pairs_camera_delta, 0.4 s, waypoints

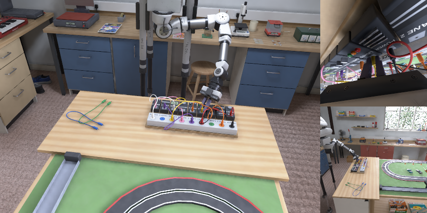R 241 13 1418, -47 88 -5, 78 38 -50, 12. Base. Camera 890, 2 -81 -58

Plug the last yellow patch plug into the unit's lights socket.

position x=+1 y=-3 z=+0 rotation rx=+0.2 ry=+0.7 rz=+0.0 grip=+16 | base forward=+0 left=+0 turn_left=+0.0
